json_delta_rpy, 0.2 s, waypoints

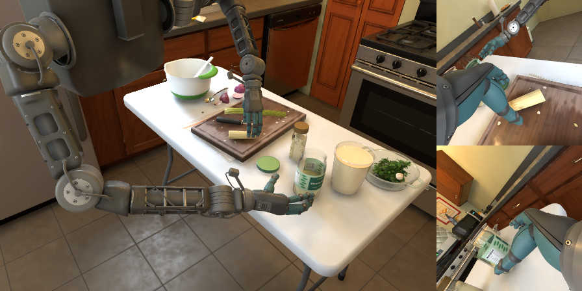R 558 132 865, 13 98 -13, 99 -13 -1, 96, tips 16 -12 123, 21 106 124, 4 107 125, -13 107 122. L 278 328 862, -1 -9 -100, -68 73 -6, 90, tips 15 6 124, 21 -99 125, 4 -99 126, -13 -100 122. Base. Camera 785 -535 1517, -48 64 -60, 80 60 0

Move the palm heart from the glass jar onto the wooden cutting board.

{"right": {"position": {"x": 0.2, "y": 1.1, "z": 0.4}, "rotation": {"roll": -0.2, "pitch": 0.0, "yaw": -0.1}, "thumb": {"thumb_x": -0.2, "thumb_y": -0.7, "thumb_z": 0.1}, "index": {"index_x": 0.0, "index_y": 0.0, "index_z": 0.2}, "middle": {"middle_x": 0.1, "middle_y": 1.1, "middle_z": 0.0}, "ring": {"ring_x": 0.0, "ring_y": 0.2, "ring_z": -0.1}}, "left": {"position": {"x": 24.0, "y": -7.1, "z": 70.0}, "rotation": {"roll": 0.0, "pitch": 0.3, "yaw": 0.0}, "grip": 0.95, "thumb": {"thumb_x": 0.0, "thumb_y": 0.2, "thumb_z": -0.3}, "index": {"index_x": 0.0, "index_y": 0.1, "index_z": 0.0}, "middle": {"middle_x": 0.0, "middle_y": -0.2, "middle_z": 0.0}, "ring": {"ring_x": -0.1, "ring_y": -0.2, "ring_z": 0.0}}, "base": {"forward": 0.1, "left": 0.0, "turn_left": 0.0}}
